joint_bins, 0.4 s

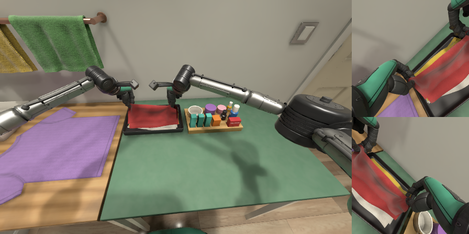R joints 84 25 -81 80 50 -65 49, 640 -38 882, 0 0 -100, 98 18 0, 0, tips 16 43 122, 23 57 125, 5 54 123, -10 43 56, -22 42 51. L joints 79 41 -73 84 54 -62 36, 646 168 883, -1 1 -100, -99 17 1, 0, tips 16 -44 122, 24 -57 125, 6 -54 124, -10 -43 56, -22 -42 51. Torso joints 226. Base. Head -5 36. Camera 151 -8 1279, 71 -7 -70, -9 -100 1

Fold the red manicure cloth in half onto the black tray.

129 131 129 136 128 123 131 0 128 128 128 128 128 128 128 128 128 128 128 128 128 128 128 132 134 125 139 130 125 133 0 128 128 128 128 128 128 128 128 128 128 128 128 128 128 128 129 128 128 128 128 128
